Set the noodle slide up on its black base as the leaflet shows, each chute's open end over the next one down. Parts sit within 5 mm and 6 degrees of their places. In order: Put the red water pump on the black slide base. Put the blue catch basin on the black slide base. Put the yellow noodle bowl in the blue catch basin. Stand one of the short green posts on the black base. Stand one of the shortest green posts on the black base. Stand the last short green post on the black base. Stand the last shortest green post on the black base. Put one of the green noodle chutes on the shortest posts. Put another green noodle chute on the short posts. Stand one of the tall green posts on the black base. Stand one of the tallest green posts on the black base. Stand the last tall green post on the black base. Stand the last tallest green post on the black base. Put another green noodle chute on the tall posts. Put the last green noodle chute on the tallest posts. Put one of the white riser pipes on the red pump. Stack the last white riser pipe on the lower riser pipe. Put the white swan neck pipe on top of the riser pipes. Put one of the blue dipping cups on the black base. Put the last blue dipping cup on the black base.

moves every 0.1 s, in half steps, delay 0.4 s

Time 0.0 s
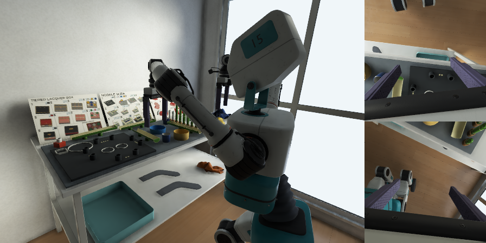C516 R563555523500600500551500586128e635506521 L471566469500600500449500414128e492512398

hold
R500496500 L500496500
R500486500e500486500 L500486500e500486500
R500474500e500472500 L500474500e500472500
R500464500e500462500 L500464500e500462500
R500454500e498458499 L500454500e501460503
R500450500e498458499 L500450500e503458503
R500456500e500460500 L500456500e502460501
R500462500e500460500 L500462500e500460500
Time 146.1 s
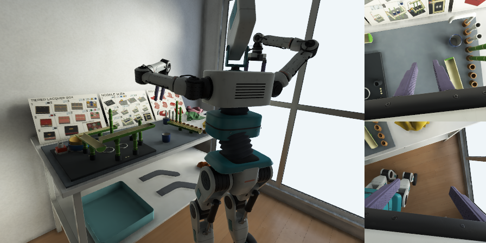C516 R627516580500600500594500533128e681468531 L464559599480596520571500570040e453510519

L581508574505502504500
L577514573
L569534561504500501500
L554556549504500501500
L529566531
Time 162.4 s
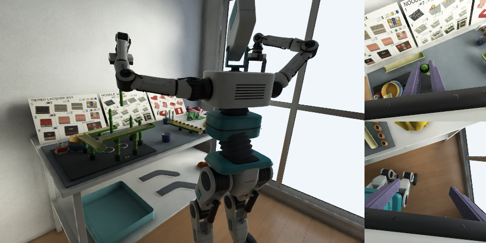C516 R627516580500600500594500533128e681468531 L401521546476587544587500548019e438514466

L454566452
L462588464
L469596469
L473600470
L474600473
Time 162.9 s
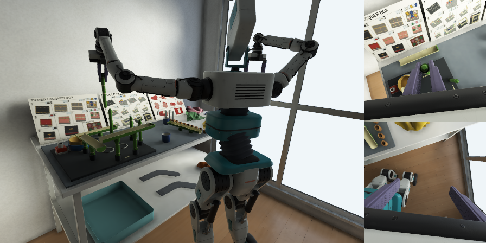C516 R627516580500600500594500533128e681468531 L383526528476587543587500549019e439517458

Re502500501 L476598474e516520459
L477592476
L484574485
L493554491
L497526497
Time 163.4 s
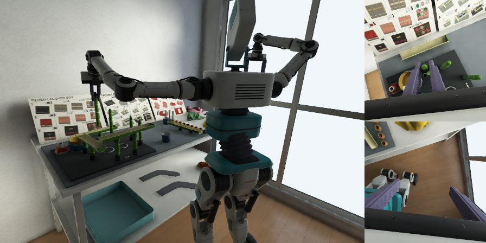C516 R627516580500600500594500533128e681468531 L375554520476587543587500549019e443523443

hold
hold
hold
hold
hold
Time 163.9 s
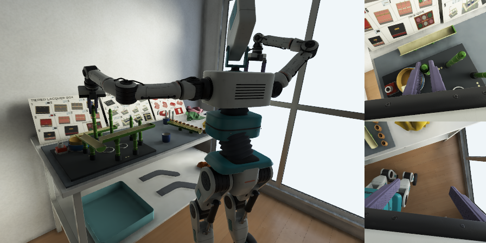C516 R627516580500600500594500533128e681468531 L373567518476587544587500549019e445525440

L502502501
L502504501
L501508498
L501510498
L500512500
L500512500
L500510500502500501500
L500510500
